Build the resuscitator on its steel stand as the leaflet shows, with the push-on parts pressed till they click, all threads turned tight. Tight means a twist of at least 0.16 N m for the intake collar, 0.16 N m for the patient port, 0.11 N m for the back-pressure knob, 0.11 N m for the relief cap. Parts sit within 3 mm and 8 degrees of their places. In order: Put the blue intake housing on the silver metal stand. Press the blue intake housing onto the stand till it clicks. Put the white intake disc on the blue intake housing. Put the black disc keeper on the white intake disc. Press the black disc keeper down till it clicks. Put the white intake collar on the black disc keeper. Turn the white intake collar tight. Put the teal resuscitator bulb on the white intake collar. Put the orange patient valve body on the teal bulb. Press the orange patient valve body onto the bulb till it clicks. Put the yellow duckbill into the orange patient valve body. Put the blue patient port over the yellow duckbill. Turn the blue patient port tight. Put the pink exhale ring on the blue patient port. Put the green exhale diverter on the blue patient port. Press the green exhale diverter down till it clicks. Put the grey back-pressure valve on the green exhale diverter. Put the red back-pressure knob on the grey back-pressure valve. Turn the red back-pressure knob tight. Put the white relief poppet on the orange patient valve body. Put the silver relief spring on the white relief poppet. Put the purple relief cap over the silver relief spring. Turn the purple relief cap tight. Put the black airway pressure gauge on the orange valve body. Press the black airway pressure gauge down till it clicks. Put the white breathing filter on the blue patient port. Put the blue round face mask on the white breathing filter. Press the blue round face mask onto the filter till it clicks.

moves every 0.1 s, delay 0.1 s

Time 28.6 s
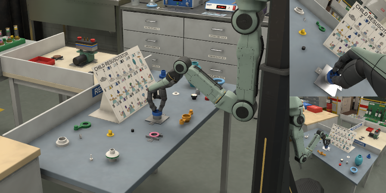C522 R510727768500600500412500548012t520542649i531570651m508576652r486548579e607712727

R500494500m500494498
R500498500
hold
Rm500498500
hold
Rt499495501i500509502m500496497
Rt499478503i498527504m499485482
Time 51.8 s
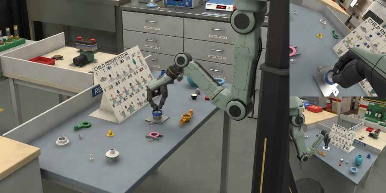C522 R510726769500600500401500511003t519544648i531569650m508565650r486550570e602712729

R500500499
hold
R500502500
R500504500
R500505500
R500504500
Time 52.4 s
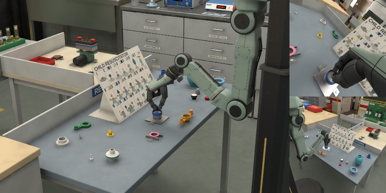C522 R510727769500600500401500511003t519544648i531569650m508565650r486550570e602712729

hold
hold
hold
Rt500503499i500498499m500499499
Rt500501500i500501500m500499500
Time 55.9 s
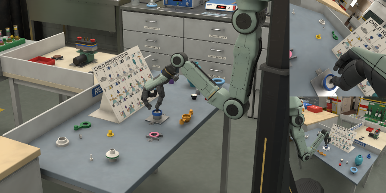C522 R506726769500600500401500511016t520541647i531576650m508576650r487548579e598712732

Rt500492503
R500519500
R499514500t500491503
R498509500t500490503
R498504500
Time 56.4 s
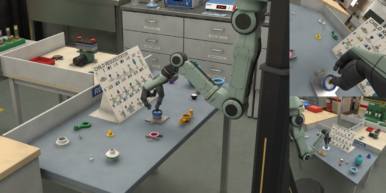C522 R505725769501600500401501511018t520539648i531576650m508576650r487548579e597712732

R499500500t500489502i500502500m500501500
R500495500
R501493500t499492501
Rt500503499
Rt500506498
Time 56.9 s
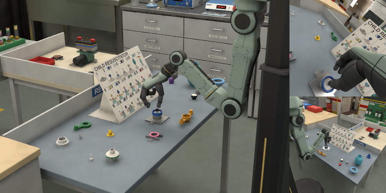C522 R504723769500600500401500511031t519527651i531578650m508577650r487548579e596712733

Rt500507498
hold
R496497497t500499500i500503500m500504500
R490492494500499500500t500494500i500506500m500507500
R479491488t500491500i500509500m500510500
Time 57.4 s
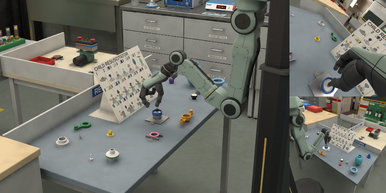C522 R503722768500600500401500511026t519533649i531579650m508579650r487548579e596712733

R467494481500498500500t500489500i500511500m500511500
R459497476t500489500i500511500m500511500
R455498474500497500500t500488500i500511500m500511500
R454499473500496501500t500490500i500509500m500509500
R454501473500496501500
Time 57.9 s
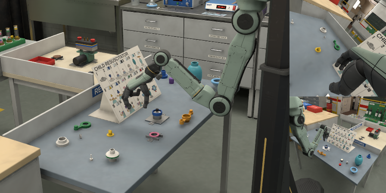C522 R483719757501600500400501506059t519517649i531595650m508596650r487548579e583710736

R454502473500496501500
R453501473500496501500
R453501473499496501500
R454502474499496501500
R454503474500496501500
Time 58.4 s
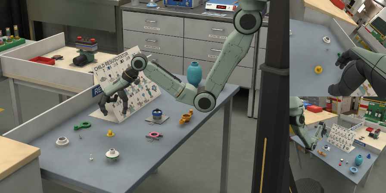C522 R457720742501600500400501499067t519513649i531599650m508599650r487548579e564704735

R454503473500496502500
R453503473500496502500
R453503474500496501500
R454503474500496501500
R455504475499496502500
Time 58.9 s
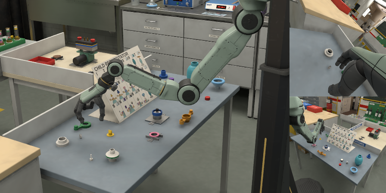C522 R431722727501600501400501491067t519513649i531599650m508599650r487548579e544693731

R458504476499497502500
R463504480500498501500
R467504481500498501500
R470505484
R474506486500499502500
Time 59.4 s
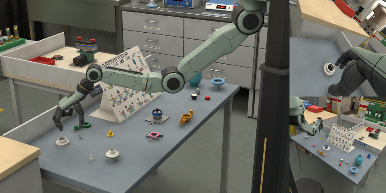C522 R410724715501600500401501485067t519513649i531599650m508599650r487548579e526676726

R479507489
R486511493
R492512497
R497508500
hold
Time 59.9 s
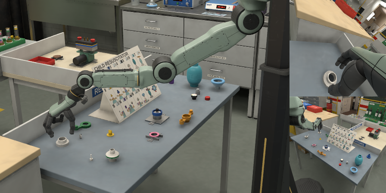C522 R402729710500600500401500485067t519513649i531599650m508599650r487548579e517663724

hold
hold
R501507500
R501514500
R501516500
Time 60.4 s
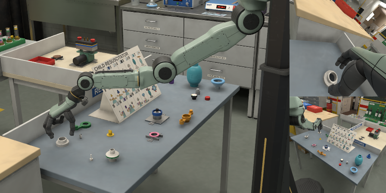C522 R402732710500600500401500485067t519513649i531599650m508599650r487548579e517663724

R501514500
R501513500
R500511500
R500508500
R500505500
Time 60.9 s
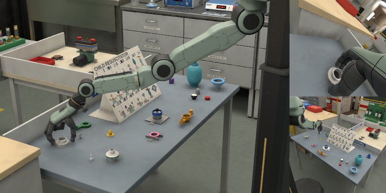C522 R402739710500600500401500485067t519513649i531599650m508599650r487548579e515660724

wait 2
Rt500503500i500498500m500498500
Rt500507500i500495500m500495500
Rm500495500
Ri500495500m500495500
Rt500504500i500495500m500495500
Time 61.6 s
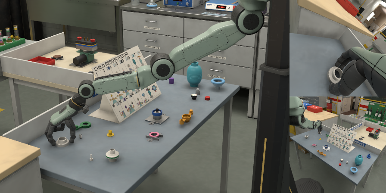C522 R402740710500600500401500485057t519518649i531595650m508595650r487548579e514659723

Ri500495500m500495500
Rt500499500i500499500m500494500
Rt500501500i500499500m500499500
Rt501509499i500496500m500497499r500500499
Rt501518497i499492499m500494498r500500496
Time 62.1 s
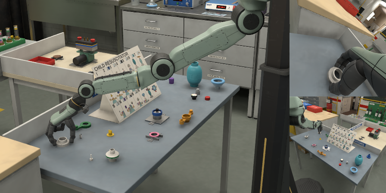C522 R402740710500600500401500485054t519518649i531592650m508590650r487548579e514659723

Rt501522496i499490498m500491497
Rr500500496
Rt501521496i499488498m500489497r500500497
Rr500500497
Rr500500497
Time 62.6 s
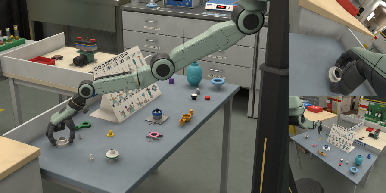C522 R402740710500600500401500485050t519521649i531591650m508590650r487549574e514660723

Rr500501497
R500497500e498495501
R500493500t502521496r500501497e498490501
R500488501e499487501
R501484500e500484501
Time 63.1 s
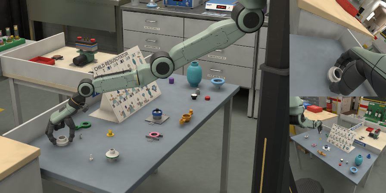C522 R402738710500600500401500485050t519521649i531591650m508590650r487550570e514657723

R500479500r500502498e500479500
R500476500e501480500
R501472500e503484501
R501474500e502483501
R500478500e500478500
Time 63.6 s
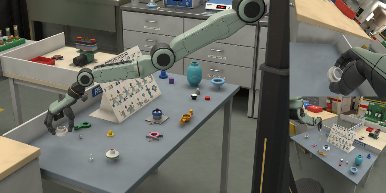C522 R402724710500600500401500485050t520521649i531591650m508590650r487552567e515648724

R500478500e499478500
R500477500e500479500
R500478500e500478501
R501480500e499477500
R500479500e499477500
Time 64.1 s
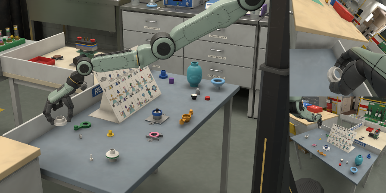C522 R402712710500600500401500485050t520521649i531591650m508590650r487552567e515636724

R500478500e499478501
R500478500e500478501
R501479500e499478501
R501477500e500478501
R500476500e500479501
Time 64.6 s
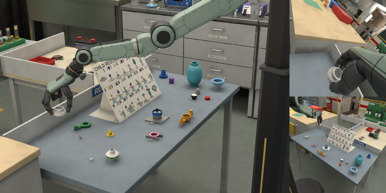C522 R402701710500600500401500485050t520521649i531591650m508590650r487552567e515624724

R500478500e499478501
R500480500e499477500
R500479500e499478501
R500478500e500479501
R500478501e500479501
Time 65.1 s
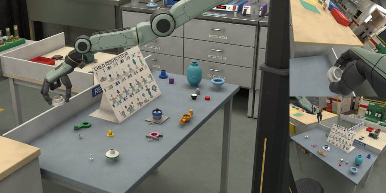C522 R402688710500600500401500485050t520521649i531591650m508590650r487552567e515612724

R501481501e499478501
R501484500e497473500
R500489500e497478500
R500494500e497490500
Re499500500
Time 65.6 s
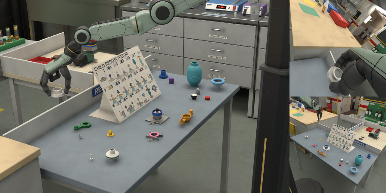C522 R402680710500600500401500485050t520521649i531591650m508590650r487552567e514599724

hold
R500499500
hold
hold
R502498501
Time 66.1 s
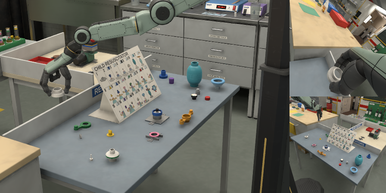C522 R402680710500600500401500485050t520521649i531591650m508590650r487552567e514599724

R506497503500499500500
R513500508500497500500
R519502511500496500500
R525505514500493500500
R533508518500489499500
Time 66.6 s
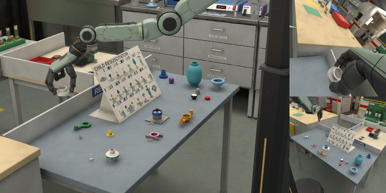C522 R410680714499600501402499478050t520521649i531591650m508590650r487552567e525615727

R538512521499485499500
R541514524499482499500
R543515525500480499500
R543515524500478499500
R543516524500476499500
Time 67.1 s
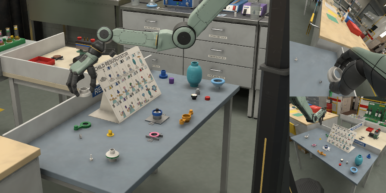C522 R431687726499600501413500450050t520521649i531591650m508590650r487552567e539628734

R543516524499475499500
R542517524499474499500
R542517524500473499500
R543517524500473499500
R543517524500473498500
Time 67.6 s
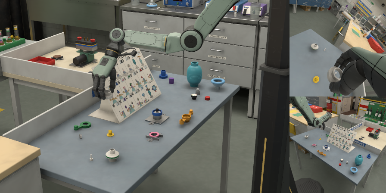C522 R457697740499600500452500412050t520521649i531591650m508590650r487552567e550635744

R542517524500473498500
R541517525500474499500
R542517524500474499500
R543518524500475499500
R542518524500477498500
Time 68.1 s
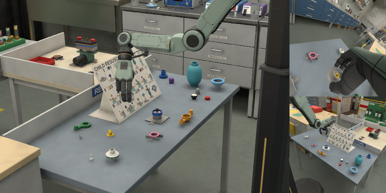C522 R478705751499600500495500400050t520521649i531591650m508590650r487552567e553636749

R542519524501478498500
R541519523501479499500
R541519523500482499500
R539519521500485499500
R533519518501489499500
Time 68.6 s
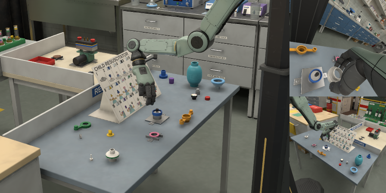C522 R500715764499600499532500405050t520521649i531591650m508590650r487552567e559639752

R525518514501493499500
R513517508
R504515503501499499500
R500508501
hold
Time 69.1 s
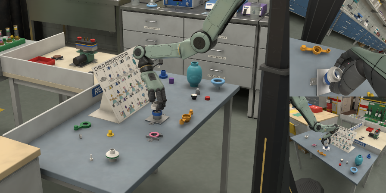C522 R509724769500600500541500409050t520521649i531591650m508590650r487552567e562640753

hold
R501503499
R501507499
R501509499
R500508500
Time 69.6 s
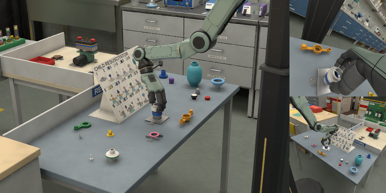C522 R509726768500600500541500409050t520521649i531591650m508590650r487552567e562640753

R500506500
R500504500
R500503500
R500503500
hold
